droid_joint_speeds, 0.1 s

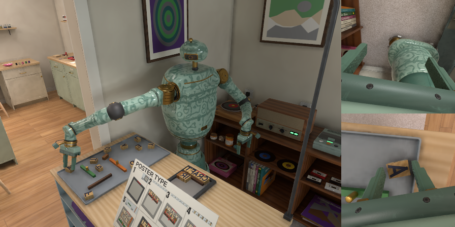R joints 88 90 130 55 73 72 76, -124 -806 894, 14 -31 -94, -92 -39 -1, 50. L joints 25 43 -54 116 75 -110 92, 331 207 762, 0 0 -100, 0 -100 0, 110. Torso joints 339. Base. Camera 1098 -1056 1711, -70 57 -42, 65 76 -4

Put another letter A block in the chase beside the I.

[0.00, -0.02, 0.00, 0.02, 0.01, -0.01, 0.00, 0.55, 0.00, 0.00, 0.00, 0.00, 0.00, 0.00, 0.00, 0.00, 0.000, 0.000, 0.000, 0.00]
